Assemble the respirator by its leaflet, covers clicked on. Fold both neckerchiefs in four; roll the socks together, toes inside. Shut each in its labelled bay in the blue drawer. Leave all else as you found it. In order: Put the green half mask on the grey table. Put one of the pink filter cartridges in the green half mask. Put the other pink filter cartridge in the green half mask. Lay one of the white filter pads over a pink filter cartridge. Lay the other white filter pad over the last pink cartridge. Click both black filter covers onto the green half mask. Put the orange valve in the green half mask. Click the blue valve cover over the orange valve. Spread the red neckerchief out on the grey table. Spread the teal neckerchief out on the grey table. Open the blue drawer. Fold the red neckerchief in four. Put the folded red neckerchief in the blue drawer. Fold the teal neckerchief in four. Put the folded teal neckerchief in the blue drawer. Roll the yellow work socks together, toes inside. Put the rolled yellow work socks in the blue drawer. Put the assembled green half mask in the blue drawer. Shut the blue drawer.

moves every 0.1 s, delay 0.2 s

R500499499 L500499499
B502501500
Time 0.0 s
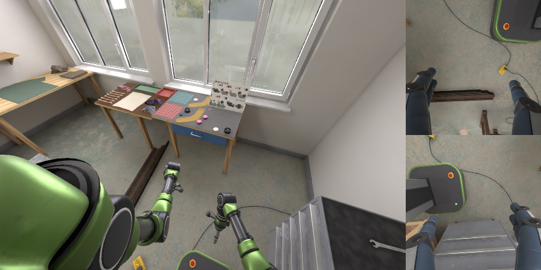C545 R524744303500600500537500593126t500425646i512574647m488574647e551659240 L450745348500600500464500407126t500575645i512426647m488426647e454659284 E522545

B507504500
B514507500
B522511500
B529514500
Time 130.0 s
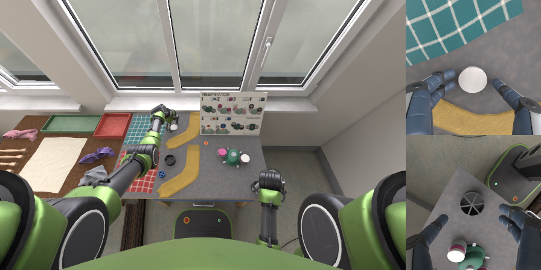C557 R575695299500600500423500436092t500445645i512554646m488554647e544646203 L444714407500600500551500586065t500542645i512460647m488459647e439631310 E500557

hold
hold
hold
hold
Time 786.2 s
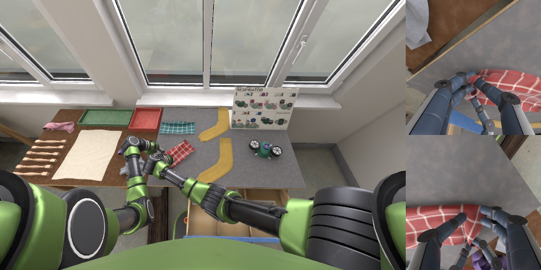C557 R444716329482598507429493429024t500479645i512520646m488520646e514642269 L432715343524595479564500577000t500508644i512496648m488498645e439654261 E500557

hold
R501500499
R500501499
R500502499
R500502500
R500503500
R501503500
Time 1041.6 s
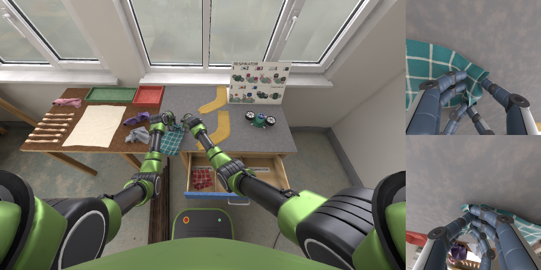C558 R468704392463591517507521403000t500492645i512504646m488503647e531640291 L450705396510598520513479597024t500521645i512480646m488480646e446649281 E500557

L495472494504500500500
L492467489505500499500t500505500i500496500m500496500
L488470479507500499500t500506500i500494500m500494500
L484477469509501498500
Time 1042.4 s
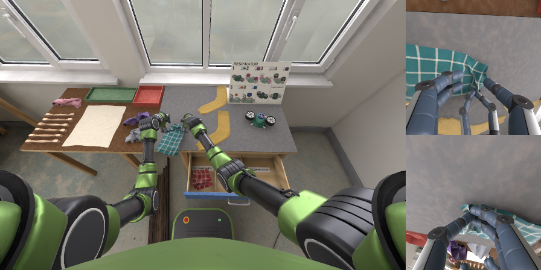C558 R467704392463591517507521403000t500492645i512504646m488503647e531640291 L442690384512593535513464592035t500527645i512474646m488474646e445655263 E500557

L480497457513501498500
L481500457512502498500
L482506457512502498500
L484512458513501498500
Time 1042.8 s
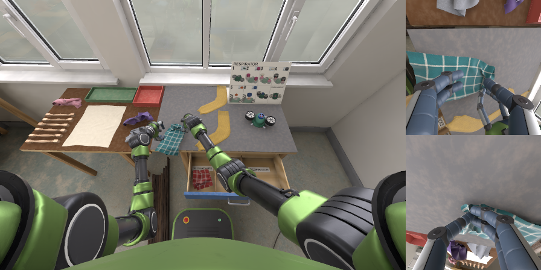C558 R468704392463591517507521403000t500492645i512504646m488503647e531640291 L436689370515586548514450586036t500527645i512474646m488474646e447658244 E500557

L486517459513501498500
L487521460512501499500
L489521463511501499500
L491519468510501499500
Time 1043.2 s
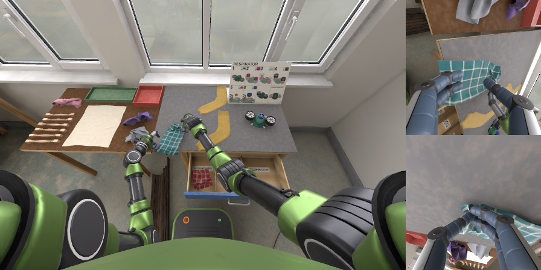C558 R468704392463591517507521403000t500492645i512504646m488503647e531640291 L431695356518578560514438577036t500527645i512474646m488474646e453657230 E500557

L493515474509501499500
L494512480507500499500
hold
L499503494
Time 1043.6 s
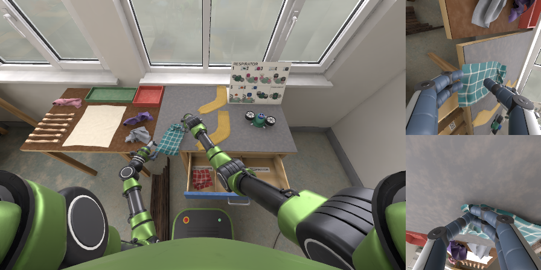C558 R468704392463591517507521403000t500492645i512504646m488503647e531640291 L428700347519571568514430570036t500527645i512474646m488474646e459656224 E500557

L500500498
hold
hold
L501501500501500500500
L501503501502499501500
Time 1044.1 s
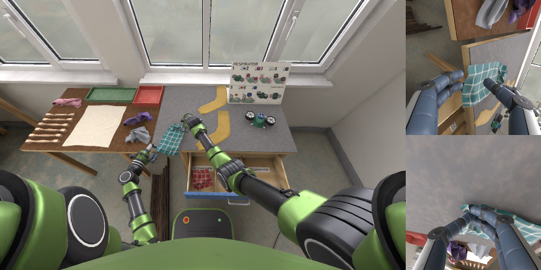C558 R468704392463591517507521403000t500492645i512504646m488503647e531640291 L427701345519570569514429569036t500527645i512474646m488474646e460655224 E500557

L502505503503498501500
L502507504503498501500
L502508505504497500500
L502508505504497500500
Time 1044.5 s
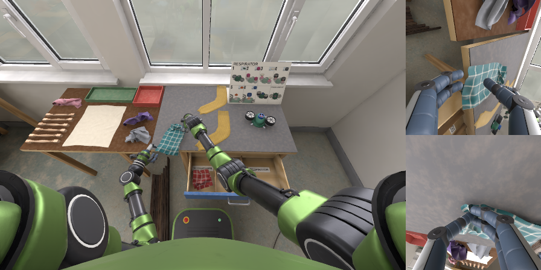C558 R468704392463591517507521403000t500492645i512504646m488503647e531640291 L428703347517568571513427567036t500527645i512474646m488474646e459655224 E500557

L502509506505497500500
L502509505504497501500
L502508505504497501500
L502507504504497501500
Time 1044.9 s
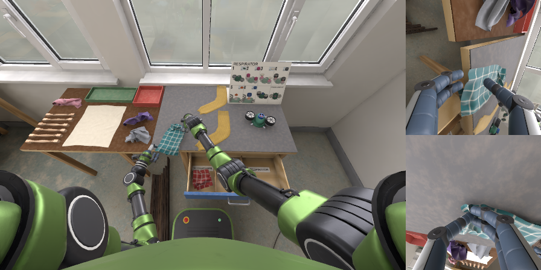C558 R468704392463591517507521403000t500492645i512504646m488503647e531640291 L428706349515565575511424564036t500527645i512474646m488474646e458656224 E500557

L502506503
L502504502502498500500
L501502501
hold
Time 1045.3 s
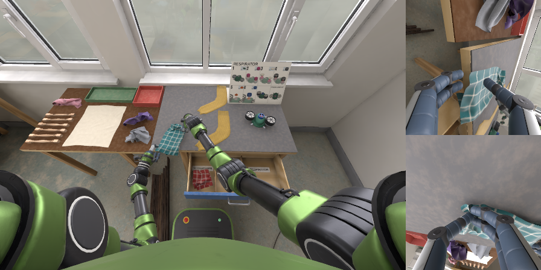C558 R468704392463591517507521403000t500492645i512504646m488503647e531640291 L428708350512562577510422561036t500527645i512474646m488474646e457656225 E500557

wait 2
L500500499
L500501500501500500500
L500503500
L501504500
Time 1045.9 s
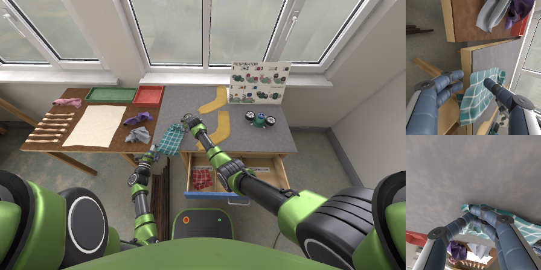C558 R468704392463591517507521403000t500492645i512504646m488503647e531640291 L428709351512562578509422561036t500527645i512474646m488474646e457656225 E500557

L501504499
L501504499
L501503500
L500503500
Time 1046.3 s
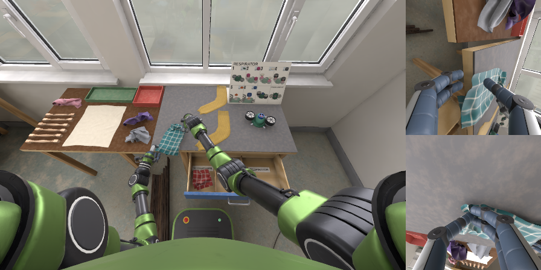C558 R468704392463591517507521403000t500492645i512504646m488503647e531640291 L428710351512561578509421561036t500527645i512474646m488474646e456656226 E500557

L500503500
L500504499
L501504499
L501504499
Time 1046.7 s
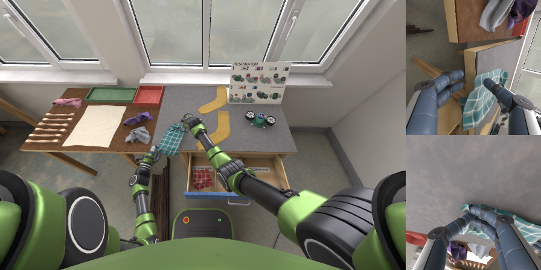C558 R468704392463591517507521403000t500492645i512504646m488503647e531640291 L428712351512561578509421561036t500527645i512474646m488474646e456656226 E500557

L501503500
hold
hold
hold
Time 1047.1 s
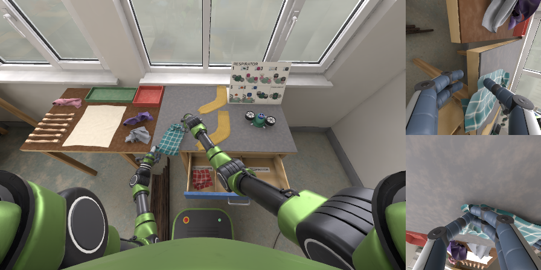C558 R468704392463591517507521403000t500492645i512504646m488503647e531640291 L428713351512561578509421561036t500527645i512474646m488474646e456656227 E500557

hold
L501500497
L500500496
L500500495
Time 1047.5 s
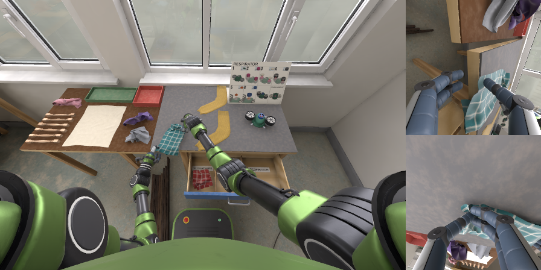C558 R468704392463591517507521403000t500492645i512504646m488503647e531640291 L428713351512561578509421561036t500527645i512474646m488474646e456656227 E500557

L500500495t500500501
L500500495
L500500495
L500500495
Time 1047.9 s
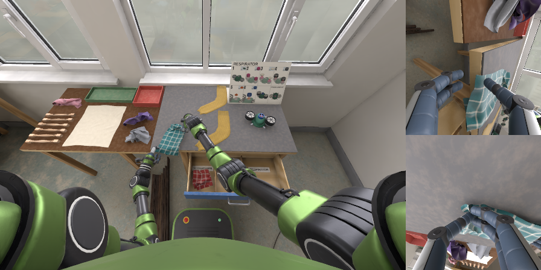C558 R468704392463591517507521403000t500492645i512504646m488503647e531640291 L428714349512561578509421561037t500528646i512474646m488474646e456656226 E500557

L500500495t500498500
L500500494
L500500495t500497499
hold
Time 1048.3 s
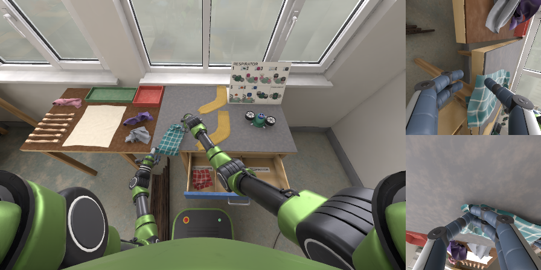C558 R467704392463591517507521403000t500492645i512504646m488503647e531640291 L428714348512561578509421561038t500529646i512474646m488474646e457656225 E500557

Lt500496499
L501499499
hold
hold
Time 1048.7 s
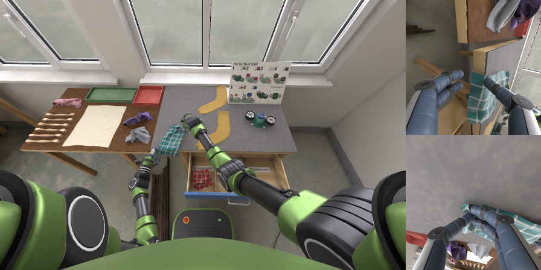C558 R467704392463591517507521403000t500492645i512504646m488503647e531640292 L428714347512561578509421561035t500526645i512474646m488474646e457656225 E500557

hold
Lt500499500
Lt500495500i500504500m500505500
L500498500
L500497501t500495500i500504500
L501496502t500495500i500504500m500505500
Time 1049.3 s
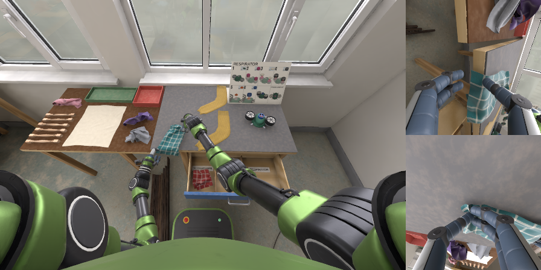C558 R468704392463591517507521403000t500492645i512504646m488503647e531640291 L428713347512561578509421561030t500524646i512477646m488477646e458656225 E500557

L501496502t500495500i500504500m500505500
L501496502t500495500i500504500
L501496502t500495500i500504500m500505500
L501496502t500495500i500504500m500505500
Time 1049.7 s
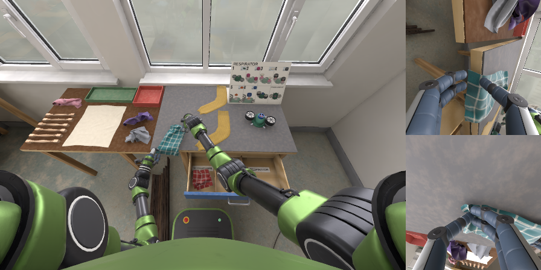C558 R467704392463591517507521403000t500492645i512504646m488503647e531640292 L428712348512561578509421561019t500518646i512481646m488483646e457656225 E500557

L501496502t500495500i500504500m500505500
L501496502t500495500i500504500m500505500
L501496502t500494500i500504500m500505500
L501496502t500494500i500504500m500505500
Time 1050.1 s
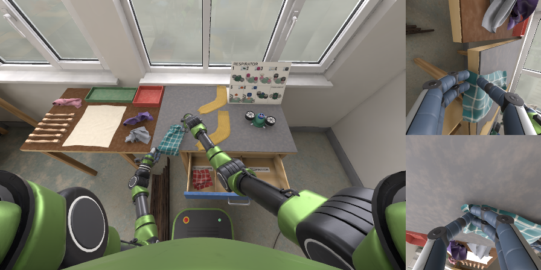C558 R467704392463591517507521403000t500492645i512504646m488503647e531640291 L428711349512561578509421561010t500513646i512485646m488488647e457656225 E500557

L501496502t500494500i500504500m500505500
Lt500494499i500504500m500505500
L501498501t500494499i500504500m500505500
Lt500494499i500504500m500505500
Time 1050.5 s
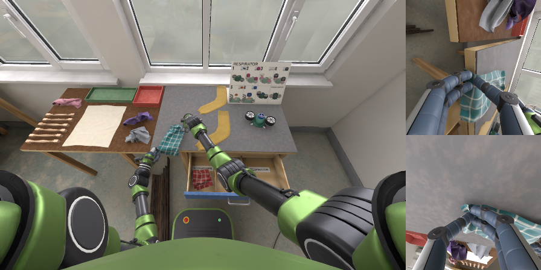C558 R467704392463591517507521403000t500492645i512504646m488503647e531640292 L428710350512561578509421561000t500507646i512490646m488493647e457656225 E500557

Li500505500m500505500
L500500499i500505500
Lt500499499i500505500
Li500506500
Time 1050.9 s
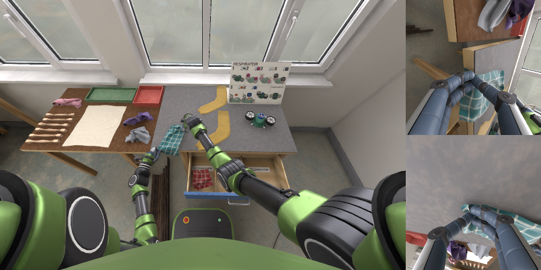C558 R467704392463591517507521403000t500492645i512504646m488503647e531640292 L428710350512561578509421561000t500505646i512494647m488496648e457656225 E500557

Lt500492497i500504498m500507497
Lt500482491i500511494m500514493
Lt500473484i500517489m500520488
Lt500473483i500518489m500521488
hold
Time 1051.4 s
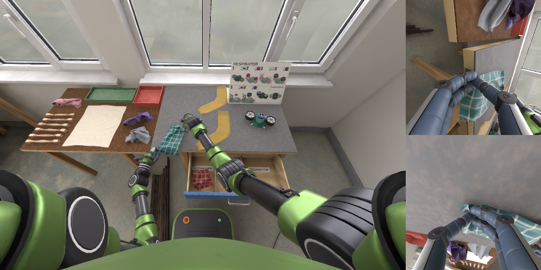C558 R467704392463591517507521403000t500492645i512504646m488503647e531640292 L428710350512561578509421561000t500504646i512498646m488499647e457656225 E500557

Lt500477485
hold
hold
hold
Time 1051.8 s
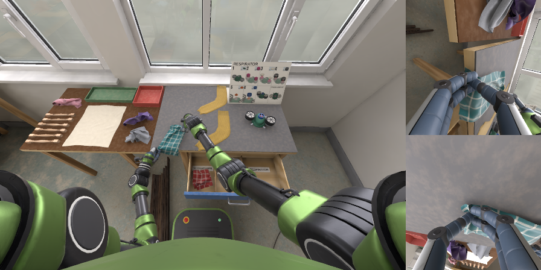C558 R468704392463591517507521403000t500492645i512504646m488503647e531640291 L428710350512561578509421561000t500501644i512499645m488500646e457656225 E500557

hold
L501498499t500478486i500516491
R500500500 L501497498498500501500t500487491i500508494m500510493
R500500501 L501495497497501501500t500507499i500491500m500491499
R501499501 L501494497495501501500t500524501i500478501m500481500
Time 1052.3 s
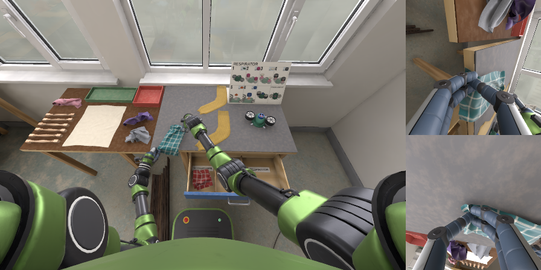C558 R468704392463591517507521403000t500492645i512504646m488503647e531640291 L428710350512562578509421561000t500501644i512499645m488501646e457656225 E500557

R501499502 L500493497495501501500t500525502i500478502m500478501
L500493497494501501500m500480502
R501500502 L500493497495501501500
L500493497495501501500
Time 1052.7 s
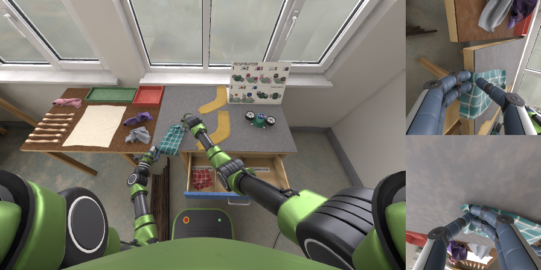C558 R467704393463591517507521403000t500492645i512504646m488503647e531639292 L429708349512566574511425565024t500522645i512479646m488482646e458656224 E500557

R501500502 L500494498495502501500
L501494499495502501500
R500499502 L501494500495503502500
R500499502 L501494501495503502500
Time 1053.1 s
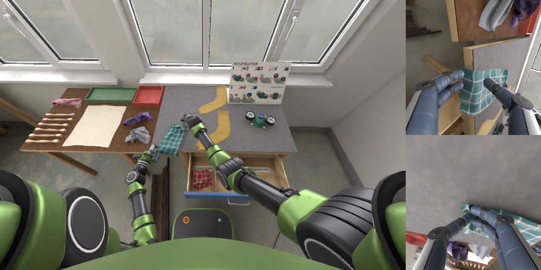C558 R468705394463591517507521403000t500492645i512504646m488503647e531639293 L428706348513571570513429569035t500527645i512475647m488474647e458655223 E500557

R501499502 L500495502495504502500
R501499501 L500495502495504501500
R501499501 L500495501495504501500
R501499501 L501495501496503501500
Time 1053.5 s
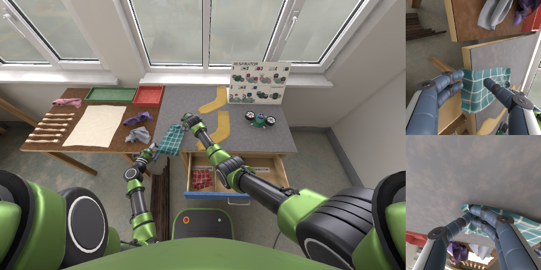C558 R467705395463591517507521403000t500492645i512504646m488503647e530638294 L428705349514575565517434573035t500527645i512475647m488474647e457656225 E500557

R501499502 L501495501496503502500
R501500502 L501495501496504502500
L501495501495504502500
R501499501 L501495502495504501500
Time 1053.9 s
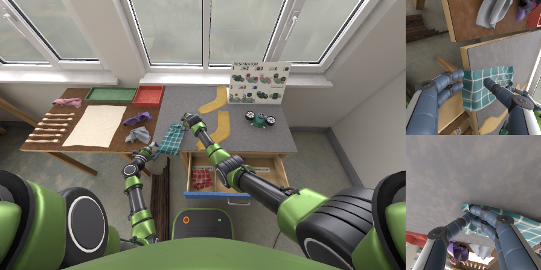C558 R467705395463591517507521403000t500492645i512504646m488503647e530637295 L429703349515579560521438576035t500527645i512475647m488474647e456656227 E500557

R500499502 L501496502495503501500
R500499502 L500495502496503501500
R500499502 L500495501496504501500
R501499502 L500495501495504502500
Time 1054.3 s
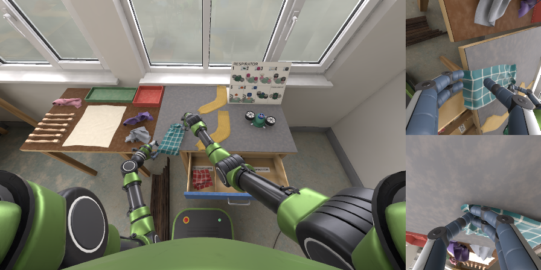C558 R467705396463591517507521403000t500492645i512504646m488503647e530637296 L429702350517582555525443578035t500527645i512475647m488474647e455657229 E500557

L501495501495504502500
R501499501 L501495501495503502500
R501499501 L501495501496503501500
R501499502 L501496501495503501500
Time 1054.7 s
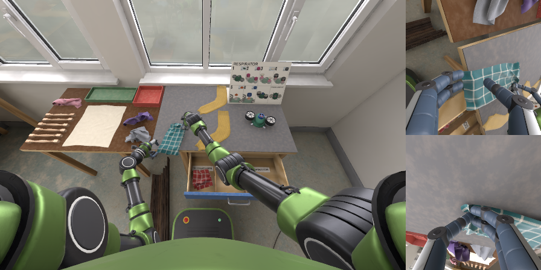C558 R467705397463591517507521403000t500492645i512504646m488503647e529636297 L429701350517585550529447580035t500527645i512475647m488474647e453657232 E500557

R501499502501500500500 L501495502495504501500
L501495502495504501500
R501499501 L501495502496504501500
R501499501 L501495501496504502500
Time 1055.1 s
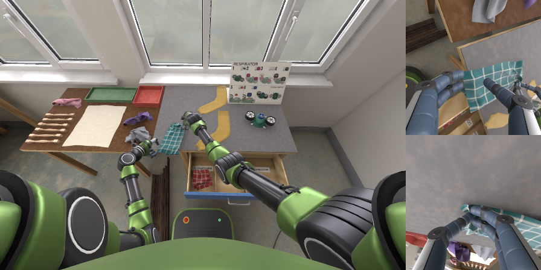C558 R467705398463591517507521403000t500492645i512504646m488503647e529635297 L429700351518588544533452581035t500527645i512475647m488474647e451658235 E500557

R501499502 L501495501496504502500
L501495501496503502500
L501497501497502501500
hold
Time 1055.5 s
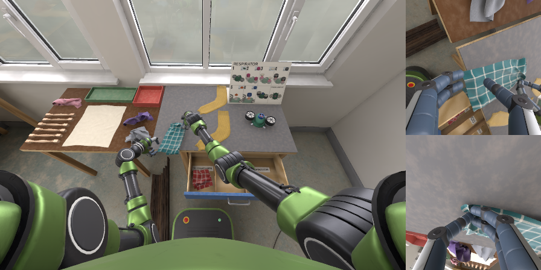C558 R467705399463591518507522403000t500492645i512504646m488503647e529634298 L429699352518590539538457582035t500527645i512475647m488474647e450658238 E500557

hold
hold
hold
hold
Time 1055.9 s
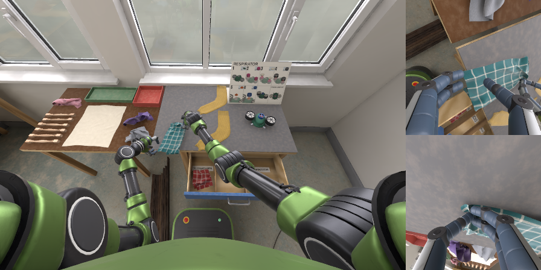C558 R467705399463591518507522403000t500492645i512504646m488503647e529634298 L429698352518591537539459582035t500527645i512475647m488474647e449658239 E500557

R500499500 L501497500498501500500
R500499501 L501496501497503501500
R500499502 L501495501496504501500
R501499502 L501496501495504502500
L501495501495503502500
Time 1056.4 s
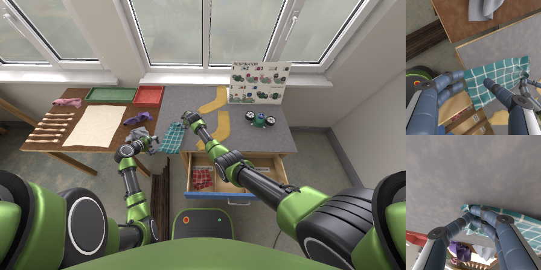C558 R467705400463591518507522403000t500492645i512504646m488503647e528634299 L429697352519593533542462583035t500527645i512475647m488474647e448658241 E500557

R501499501 L501495501495503502500
R501499501501500501500 L501495501496504501500
R501499502 L501495502496504501500
R501499502 L501495502496504501500
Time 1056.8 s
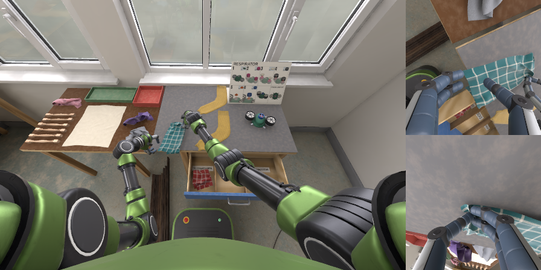C558 R467705400463591518507522403000t500492645i512504646m488503647e528633299 L429696353518594528545467583035t500527645i512475647m488474647e447658244 E500557

L501496502495504501500
R501499501 L501496502495504502500
R501499501 L501496502496504502500
R501498502 L502497503496504502500
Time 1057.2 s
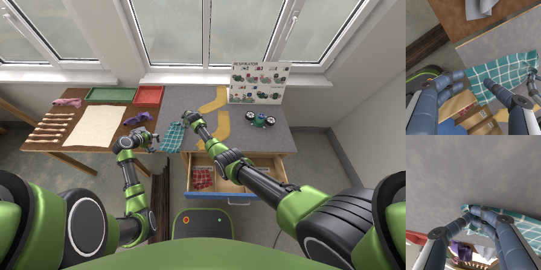C558 R467705401462591518507523403000t500492645i512504646m488503647e528632300 L429695354518596522550472582035t500527645i512475647m488474647e445658249 E500557

L502498504496504502500
R501499501 L502499505496504503500
R501499501 L502499505497504503500
R500499502 L502499505497504503500
